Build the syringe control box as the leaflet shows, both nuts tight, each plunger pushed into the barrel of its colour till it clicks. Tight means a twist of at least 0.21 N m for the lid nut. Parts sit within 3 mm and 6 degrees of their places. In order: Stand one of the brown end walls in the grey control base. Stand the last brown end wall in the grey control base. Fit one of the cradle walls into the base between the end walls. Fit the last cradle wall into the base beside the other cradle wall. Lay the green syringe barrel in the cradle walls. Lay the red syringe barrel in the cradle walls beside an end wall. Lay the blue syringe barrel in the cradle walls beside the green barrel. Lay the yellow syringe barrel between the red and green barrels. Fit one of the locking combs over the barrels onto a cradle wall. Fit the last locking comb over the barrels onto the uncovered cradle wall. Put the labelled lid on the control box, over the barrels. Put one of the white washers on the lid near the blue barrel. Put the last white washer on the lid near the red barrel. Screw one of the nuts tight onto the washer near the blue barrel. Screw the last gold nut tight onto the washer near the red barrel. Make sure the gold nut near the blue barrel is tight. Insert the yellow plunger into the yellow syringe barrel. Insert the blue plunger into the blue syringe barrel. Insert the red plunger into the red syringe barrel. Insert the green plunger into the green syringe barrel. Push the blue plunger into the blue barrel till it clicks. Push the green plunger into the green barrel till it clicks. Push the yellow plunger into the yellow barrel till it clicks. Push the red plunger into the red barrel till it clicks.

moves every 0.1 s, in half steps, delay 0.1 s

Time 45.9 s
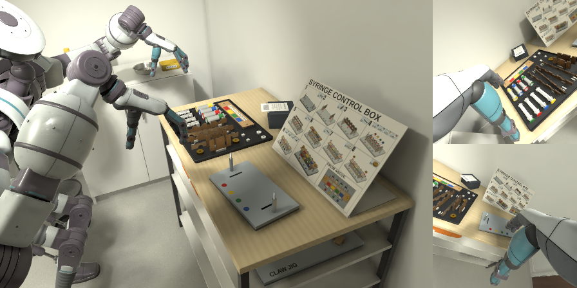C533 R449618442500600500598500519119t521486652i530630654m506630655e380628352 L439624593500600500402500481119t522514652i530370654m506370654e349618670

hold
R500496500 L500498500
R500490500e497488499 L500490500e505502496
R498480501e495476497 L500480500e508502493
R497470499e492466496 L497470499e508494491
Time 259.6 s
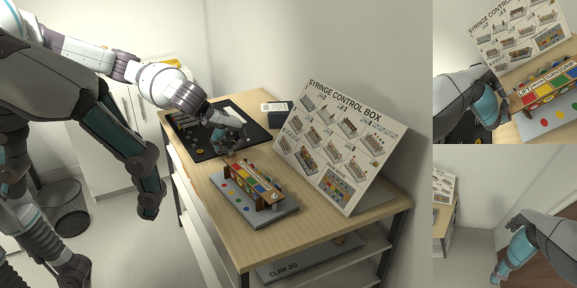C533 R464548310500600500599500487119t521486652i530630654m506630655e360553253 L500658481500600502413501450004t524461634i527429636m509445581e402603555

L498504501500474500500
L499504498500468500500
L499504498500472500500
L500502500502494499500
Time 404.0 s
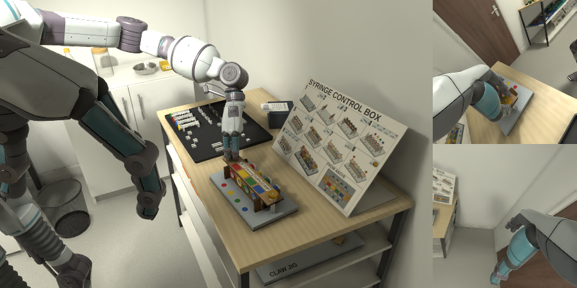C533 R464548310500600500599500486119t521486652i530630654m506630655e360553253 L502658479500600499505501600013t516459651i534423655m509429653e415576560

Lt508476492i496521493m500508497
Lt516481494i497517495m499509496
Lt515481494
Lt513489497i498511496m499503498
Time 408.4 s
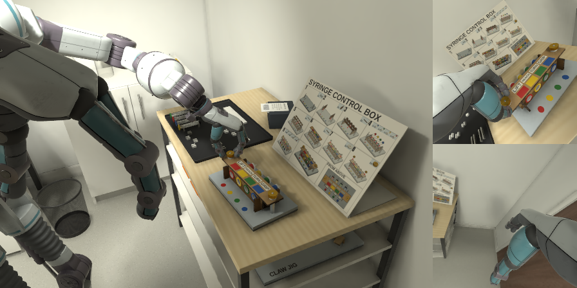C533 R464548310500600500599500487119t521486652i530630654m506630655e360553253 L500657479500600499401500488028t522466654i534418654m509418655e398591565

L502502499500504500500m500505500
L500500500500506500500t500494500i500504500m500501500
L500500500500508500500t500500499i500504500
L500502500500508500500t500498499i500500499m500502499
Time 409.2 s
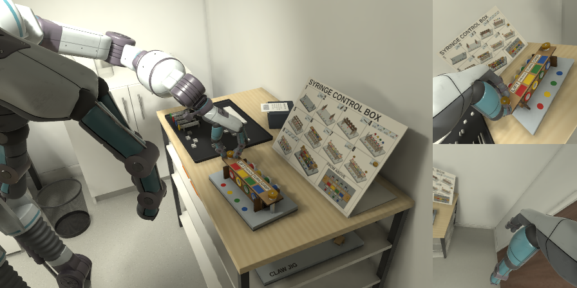C533 R464548310500600501599500487119t521486652i530630654m506630655e360553253 L500658479500600500400500503018t523461653i533423654m509422654e397589567

Lt500473490i498512496m499512495
Lt498471489i497515495m499513494
Lt498470488m500514494
L502500499500504500500
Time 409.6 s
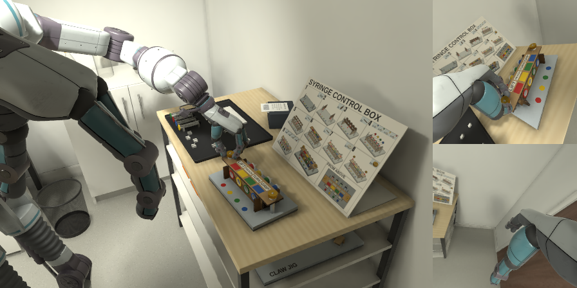C533 R464548310500600500599500487119t521486652i530630654m506630655e360553253 L500658479500600500402500519016t525460653i534422654m508423654e396586569

L503500501500524500500
L503500501500544500500
L503500501497536499500
L503500501497516499500t496471488
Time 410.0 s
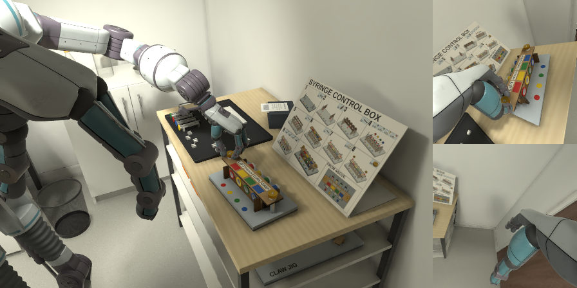C533 R464548310500600500599500487119t521486652i530630654m506630655e360553253 L500658480499600500406499534016t526459653i534423654m509424654e396583570

hold
hold
L501500497500526500500
L501500497500546500500
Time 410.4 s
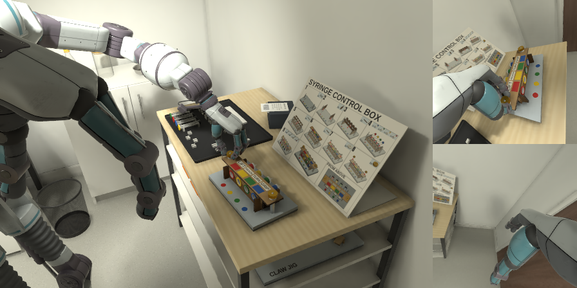C533 R464548310500600501599500487119t521486652i530630654m506630655e360553253 L500658480500600499409500541015t524459653i534423654m509425654e396582571

L501500497500536500500
Lt497471489i497516495m500510496
hold
hold
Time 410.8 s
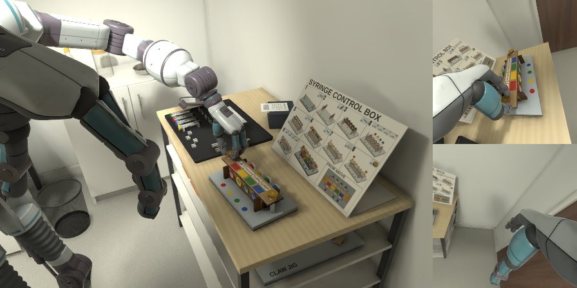C533 R464548311500600500599500487119t521486652i530630654m506630655e360553253 L500658480500600500420500559014t525459653i534422654m509426653e397579571

L499500496500528500500
L499500496500550500500t494471489
L501500496498538501500
L498500494499516503500
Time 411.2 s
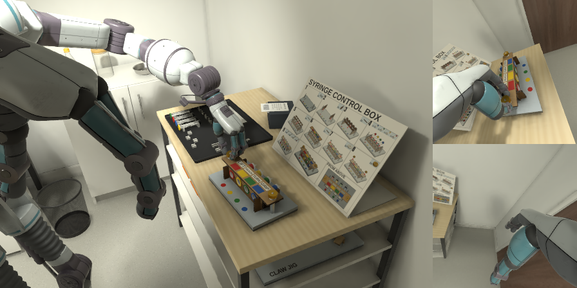C533 R464548310500600500599500487119t521486652i530630654m506630655e360553253 L500658480500600500431500572014t527459653i533421655m508427653e398578571

hold
Lt490471488i498518493m500507497
Lt493478492i499514495m500505497
Lt497492498i499505499m500502499
Lt500501500i499500500m501500500
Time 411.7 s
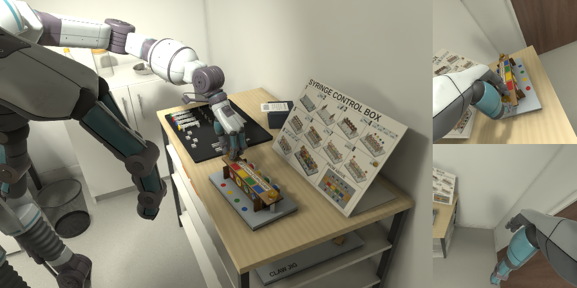C533 R464548310500600500599500487119t521486652i530630654m506630655e360553253 L500658480499600500435500576014t528459653i534421655m508428653e399578570

Li499499500m501499500
Lt499501500
Li500499500m500498500
L496500495500502500500t499502499i500497500m500496500
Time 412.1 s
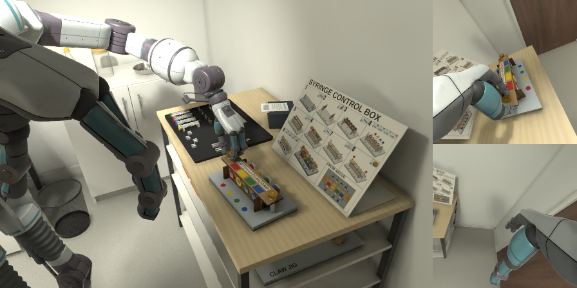C533 R464548310500600500599500487119t521486652i530630654m506630655e360553253 L500658480499600500435500576018t529462653i533419655m508427653e399579570

Lt496506500i500494500m500490501
Lt494507500i500496500m501488501
Lt494505500i500499500m501490501
Lt496501500i500502500m501497501
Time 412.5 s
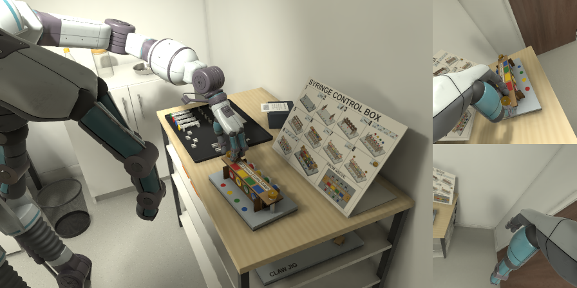C533 R464548310500600501599500487119t521486652i530630654m506630655e360553253 L500658480500600500436500577032t524468653i533414655m509416654e399579570

Lm500501501
hold
Lm500502500
hold
L499498498t500501500i500499500m500499500
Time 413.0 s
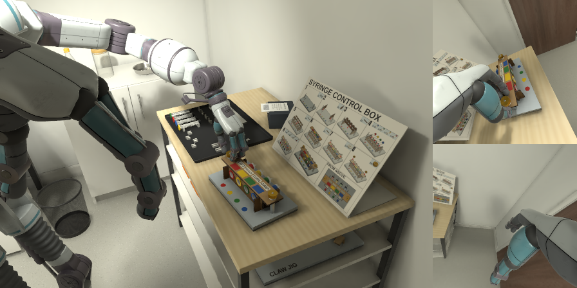C533 R464548310500600500599500487119t521486652i530630654m506630655e360553253 L500658480499600500436500577031t522468653i533416655m509416655e399579570

L500490500t500502500
L500478500
L500464500t500501500
L503456495500498500500
